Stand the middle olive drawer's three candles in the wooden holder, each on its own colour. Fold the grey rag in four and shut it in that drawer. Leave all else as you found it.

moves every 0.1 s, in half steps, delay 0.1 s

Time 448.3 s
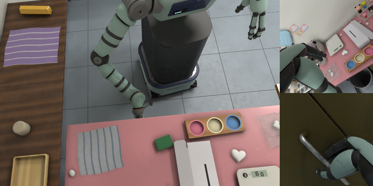C568 R489808316504591458508458410009t513528605i518551606m504549606e440733394 L570635359500600500475500597081t513510603i518411604m503410605e625613421

R498496534t500505500i500499500m500498500e490498512
R496498564t500505500i500499499m500499499e478496530
R494498586t500506500e473500546
R494496597t500503499i500493498m500495498e472500552
R494496599t500506497i499489497m500492497e474498554
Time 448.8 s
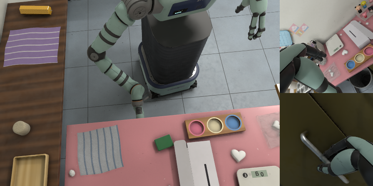C568 R488808333503591458508458410004t513535605i518553606m503550607e434732403 L570635359500600500475500597081t513510603i518411604m503410605e625613421

R496496599t501510495i499485496m500491496e477498555
R496498599t501512494i499486495m500492496e479498555
R496498599e481498556
R496496599m501495498e486496554
R496496599i499490496e488494555
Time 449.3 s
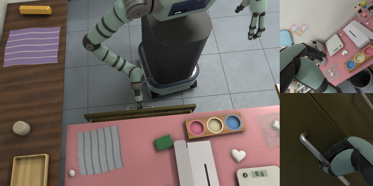C568 R486808359503591458508458410000t513538603i518547605m503545605e428731418 L570635359500600500475500597081t513510603i518411604m503410605e625613421

R496496599e490494555
R496496599e490494555
R496496599e492494553
R496496595e496494552
R497496583e498494544
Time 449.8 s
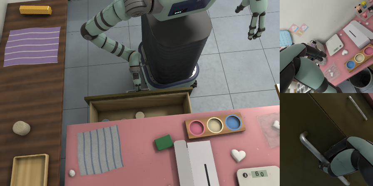C568 R484808384503591458508458410000t513538603i518547605m504545605e425729433 L570635359500600500475500597081t513510603i518411604m503410605e625613421

R498494565e500494533
R501494537
hold
hold
hold
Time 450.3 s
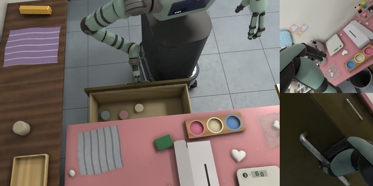C568 R483808393504591458508458410000t513538603i518546605m504544605e425728437 L570635359500600500475500597081t513510603i518411604m503410605e625613421

Rt502508497i500493498m500498499
Rt501503499i500498499m500499500
R504492503t500499500i500501500m500501500
R504488503t500499500m500501500
R502468509t500498500i500501500m500502500
R500440512496494499500t500499499i500502499m500502499
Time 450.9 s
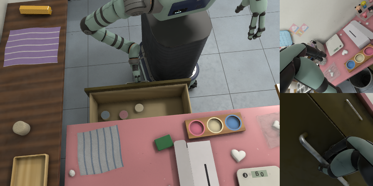C568 R483805393504591458508458410006t512532604i518550606m504549607e424727438 L570636359500600500475500597081t513510603i518411604m503410605e625613421

R497414514491484496500t500498499i500504499m500505498
R493406507487476495500t500489500i500511500m500511499e458428466
R476412485493484497500t500483501i500514501m500515500
R458428464502496500500i500510500
R448454450511510506500t500491501i500505500
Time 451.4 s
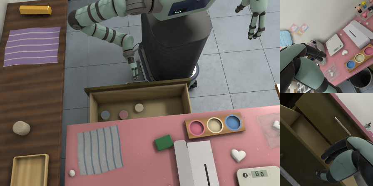C568 R478783391511589455518454413030t512520604i518562605m504562605e413706430 L570635359500600500475500597081t513510603i518411604m503410605e625613421

R444480443517522509500
R442490440519528510500
R440492440521530510500e497460453
R438492438523528508500e502456443
R438492438523528508500e503456450
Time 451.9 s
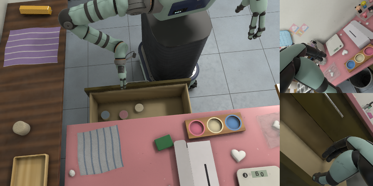C568 R461781374495596473499473404036t512515605i518564605m504564605e412692417 L570635359500600500475500597081t513510603i518411604m503410605e625612421

R438492438523528506500e507456450
R438492438523528506500e512456449
R438494438523528506500
R438500440524528504500
R443514445524530504500
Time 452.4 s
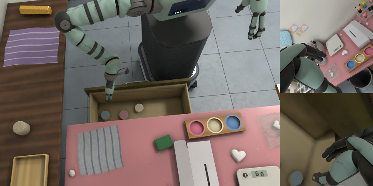C568 R444781358486599498475494403036t512515605i518564605m504564605e414682406 L570635359500600500475500597081t513510603i518411604m503410605e625613421

R448532452521530506500
R458558464521528508500
R470580476519526510500
R482594486516522511500
R489600496516520513500e542614483
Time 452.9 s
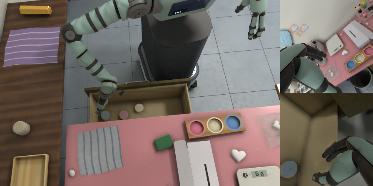C568 R433800349482596521450509414036t512515605i518564605m504564605e418704403 L570635359500600500475500597081t513510603i518411604m503410605e625613421

R492604500514520513500e553608479
R494600501512518512500e561600479
R496582501510514510500e557582480
R498558502509510508500e548558483
R500532502
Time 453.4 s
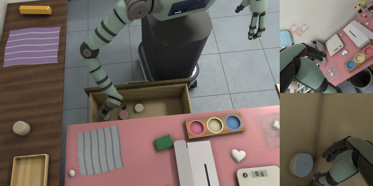C568 R431824349478591536436515424036t512515605i518564605m504564605e432726398 L570636359500600500475500597081t513510603i518411604m503410605e625613421

R500506502500502502500
hold
hold
hold
hold
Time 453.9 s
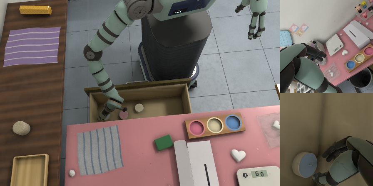C568 R431825349478590536436514425036t512515605i518564605m504564605e433728397 L570635359500600500475500597081t513510603i518411604m503410605e625612421

hold
R502494502
hold
hold
hold
R500508502t500495500i500505500m500505500
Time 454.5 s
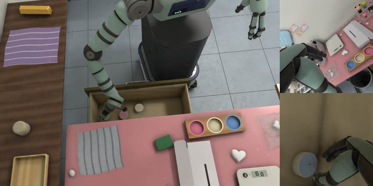C568 R431825349477590536436514425036t512515605i518564605m504564605e433727398 L570635359500600500475500597081t513510603i518411604m503410605e625612421

R500520502t500489500i500511500m500510500
R497522504500498502500t500486500i500514500m500513500
R497522504
R498522502
R498522502
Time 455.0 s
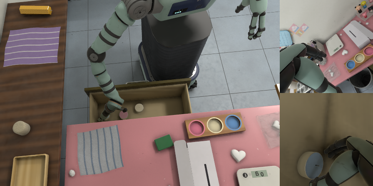C568 R430832349477590536436514424063t512502605i518578605m504577605e437732397 L570635359500600500475500597081t513510603i518411604m503410605e625612421

R497522504498500500500
R499518504
R500508502
hold
hold
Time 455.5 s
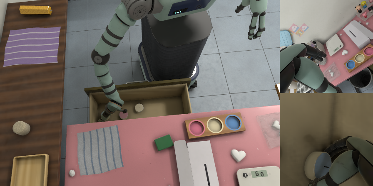C568 R430837349477591536436514424065t512501605i518578605m504577605e440735397 L570635359500600500475500597081t513510603i518411604m503410605e625612421

Rt501501500i500497500m500497500
Rt501504500i500494500m500495500
hold
Rt500504500i500494500m500495500
Rt500504500i500494500m500495500
Ri500494500m500495500
Rt500499500i500499500m500495500
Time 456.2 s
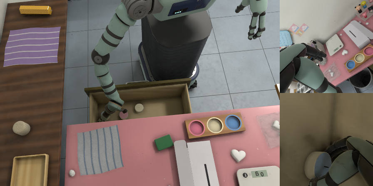C568 R430837349477591536436514424053t513505605i518570605m504570605e440735397 L570635359500600500475500597081t513510603i518411604m503410605e625612421

Rm500495500
Rt500501500i500499500m499500500
Rt500510500i500494500m500499500
Rt500518499i499490499m500497499
Rt501521498i499487499m500494499
R502492502
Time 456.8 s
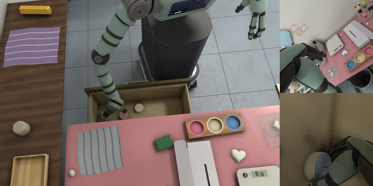C568 R430837349477591536436514424050t512506605i518569605m504568605e440735397 L570635359500600500475500597081t513510603i518411604m503410605e625612421

R506464501t502520498i500486498m500492499
R512430502500498500500
R516406503t501520498e446442506
R520394504500496500500e447434502
R522390504502492500500e453432501
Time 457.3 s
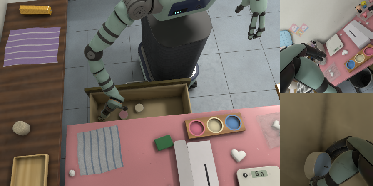C568 R432821350476591535437513423048t513506605i518568605m503567606e428723399 L570635359500600500475500597081t513510603i518411604m503410605e625613421

R523390506502490500500e461430501
R526390505502490500500e466426498
R530390504502490500500
R536392503502486500500
R545394500502482500500
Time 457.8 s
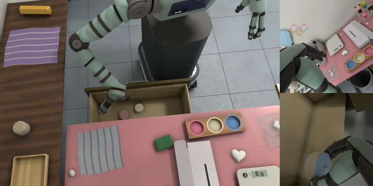C568 R439792350472591532446513417048t513506605i518568605m503567606e419703398 L570635359500600500475500597081t513510603i518411604m503410605e625613421

R555402498502480500500
R564406496502476500500
R571410493502472500500
R576416494502472500500
R578418494500470500500
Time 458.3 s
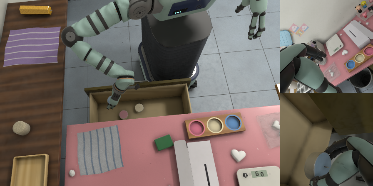C568 R456767349465590525466513407048t512506605i518568605m503567606e420693393 L570635359500600500475500597081t513510603i518411604m503410605e625613421

R577416492500470498500
R577416492502470500500
R578418494502470500500
R579418492500470500500
R577418492500470500500
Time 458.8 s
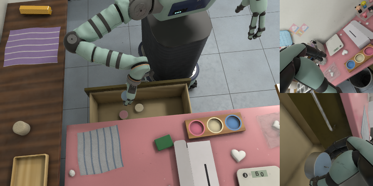C568 R477745347460590515494514401048t512506605i518568605m503567606e425691383 L570635359500600500475500597081t513510603i518411604m503410605e625612421

R579418492500470500500
R579420492500472500500
R583426489500474500500
R588436484502476498500
R594450479502478498500
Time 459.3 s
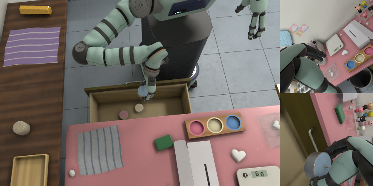C568 R499724343457590503521513403048t512506605i518568605m503567606e441687366 L570635359500600500475500597081t513510603i518411604m503410605e625612421

R599464474500482500500e587484439
R602478468498486500500e592482446
R604488465498488498500
R603496462498490498500
R601500462498492498500e593514469
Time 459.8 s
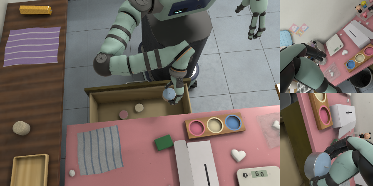C568 R526718334457590498535514407048t512506605i518568605m503567606e466684352 L570635359500600500475500597081t513510603i518411604m503410605e625612421

R601500462498492498500
R603500462498492498500
R603498462498492498500
R601500462498492498500
R599502462498490498500
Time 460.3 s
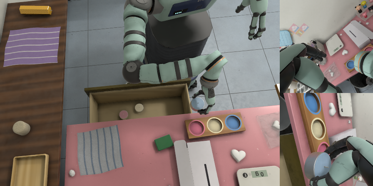C568 R555718323456590495541515410048t512506605i518568605m503567606e494688349 L570635359500600500475500597081t513510603i518411604m503410605e625613421

R599502462498490498500t502521498i498486498m501493498
R599502462496492497500
R594502463496492497500
R577502470496492497500
R555500478496494497500
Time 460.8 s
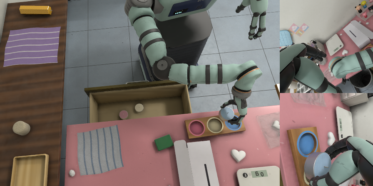C568 R582719313457590492548516414048t513506605i517568605m504567605e521687356 L570635359500600500475500597081t513510603i518411604m503410605e625613421

R529500487
hold
hold
hold
hold
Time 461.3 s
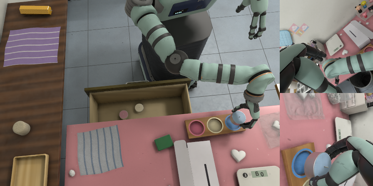C568 R588719310458590490550514414048t513506605i517568605m504567605e525686358 L570635359500600500475500597081t513510603i518411604m503410605e625613421

hold
hold
R495498503
hold
hold
hold
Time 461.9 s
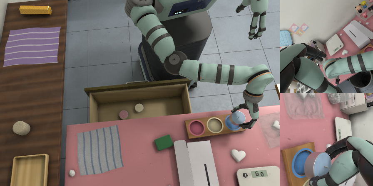C568 R588719310458590490550514414048t513506605i517568605m504567605e524686358 L570635359500600500475500597081t513510603i518411604m503410605e625613421

R498516498
R497534495
R498530498
R498518502t500521497
R497514504
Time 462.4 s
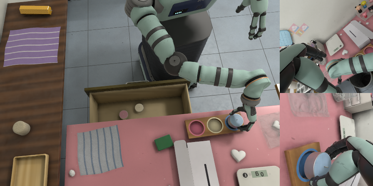C568 R588726309458590490549514414048t513506605i517568605m504567605e525689358 L570635359500600500475500597081t513510603i518411604m503410605e625613421

R498512502
R498510502
R497510504
hold
hold
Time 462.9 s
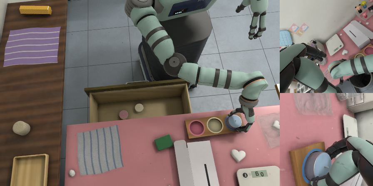C568 R588729309458590490550513414048t512506604i517568605m504567605e524691358 L570635360500600500475500597081t513510603i518411604m503410605e625613421

R498502502
hold
Rt501516499i501490499m500495499
R498500502t500505500i500497500m500498500
Rt500499500i500501500m500501500
R497498504t500499500i500502500m500502500
R497494504t500499500i500503500m500503500
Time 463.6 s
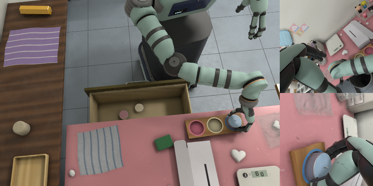C568 R588729309458590490550513414052t512503604i516568605m503568605e524691358 L570635359500600500475500597081t513510603i518411604m503410605e625613421

R495466503t500499500i500504500m500503500
R488438508500498498500t500496500i500508500m500507500
R460442527501490496500t500494500i501509500m500510500
R429464544501482496500t501496500m500509500
R411482552503478496500e386524470
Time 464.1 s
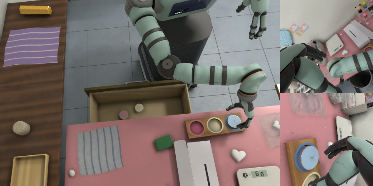C568 R580719314461591486556512418067t512498604i517578605m503578605e512691353 L570635360499600500475500597081t513510603i518411604m503410605e625613421

R406494556503476496500
R406500558503476496500t500501500
R406500558505476497500
R408500558507476497500
R408500558505478497500
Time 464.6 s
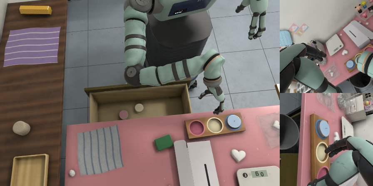C568 R555719328470593479575509434068t513499604i517579605m503580605e480697351 L570635359500600500475500597081t513510603i518411604m503410605e625612421

R408500558505478497500
R406502556505476497500
R406508554507476497500e388520554
R407514550507476497500e390522567
R406524543505474497500e389522583
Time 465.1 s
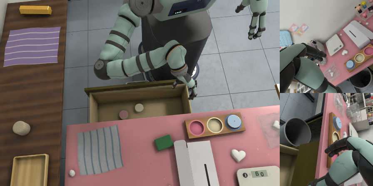C568 R529721343480595476588507453068t513499604i517579605m503580605e448701364 L570635359500600500475500597081t513510603i518411604m503410605e625612421

R408538536505474497500e394524600
R412550524505476497500e408526609
R415560517504478499500e426530612
R421568512504478499500e446534606
R424570506504480499500e461536599
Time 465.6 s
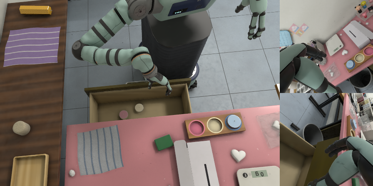C568 R506736348489596476597505476068t513499604i517579605m503580605e424709393 L570635359500600500475500597081t513510603i518411604m503410605e625612421

R424572504504480499500e475536589
R424570504504480499500e485534579
R426572506504480499500e494530566
R426572506504478499500e500526553
R426570506504478501500e503522539
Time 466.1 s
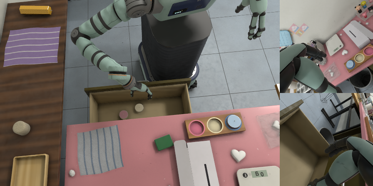C568 R485756349497598479600502496068t513499604i517579605m503580605e420717415 L570635359500600500475500597081t513510603i518411604m503410605e625612421

R426570504504480501500e507522528
R428572503504480499500
R432574504504478499500
R440580505504480501500
R450588505504482503500
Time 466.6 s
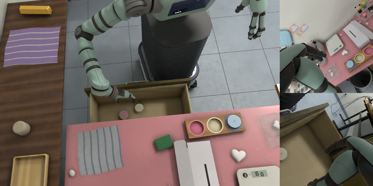C568 R465778350503598482599500516068t513499604i517579605m503580605e422724420 L570635359500600500475500597081t513510603i518411604m503410605e625612421

R465594504504484503500
R477596502502486500500
R490598500502488502500
R498600500502490502500
R502600500502490502500
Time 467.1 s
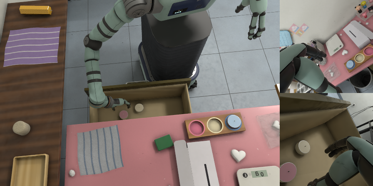C568 R459806350505599486596499528068t513499604i517579605m503580605e433735414 L570635359500600500475500597081t513510603i518411604m503410605e625612421

R502596500502490502500
R504576501502492502500
R504554501
R502526500499498504500
R502506500
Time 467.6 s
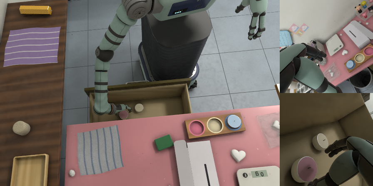C568 R459826350506599488594499534068t513499604i517579605m503580605e444742405 L570635359500600500475500597081t513510603i518411604m503410605e625612421

hold
hold
hold
hold
R502494500
R504492499
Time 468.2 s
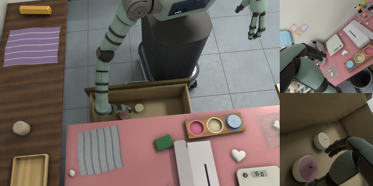C568 R460826350505599487594500534068t513499604i517579605m503580605e444742405 L570635359500600500475500597081t513510603i518411604m503410605e625612421

R502494500
hold
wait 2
R500520502t500501500i500499500m500498500
R499544504498500500500
R499546506
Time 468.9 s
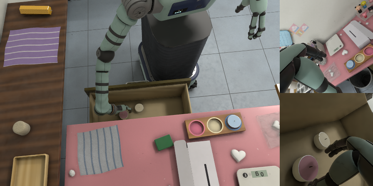C568 R459829350505599487594499534067t513499604i517579605m503579605e448743401 L570635359500600500475500597081t513510603i518411604m503410605e625612421

R499538506t500501500
R501520504
R502504502
hold
hold
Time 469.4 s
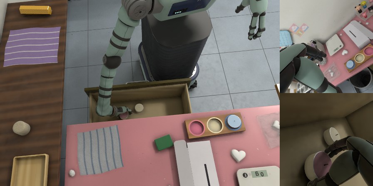C568 R459837351505599487594499534065t513501604i517578605m503578605e453744396 L570635359500600500475500597081t513510603i518411604m503410605e625612421

Rt500503500i500496500m500497500
Rt500505500i500494500m500495500
Rt500505500m500495500
Rt500505500i500494500m500495500
Rt500505500i500494500m500495500
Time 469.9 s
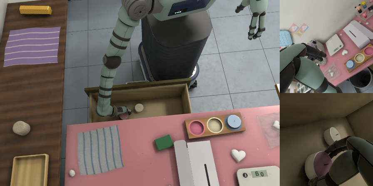C568 R459837351505599487594500534054t513505604i517572605m503573605e453744396 L570635359500600500475500597081t513510603i518411604m503410605e625612421

Rt500505500i500495500m500495500
Rt499500500i501500500m500495500
R502494502i500501500m500498500
Rt500508500i500495500
Rt501517499i500490499m500497499
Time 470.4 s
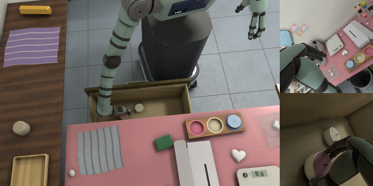C568 R459837351505599487594500534051t512506604i518570605m503569606e453744396 L570635359500600500475500597081t513510603i518411604m503410605e625612421

R500490502t502522498i500487499m500494499
R500462502
R500430502500500502500t502520497i499486498m500492498
R502406502500502502500
R502394502
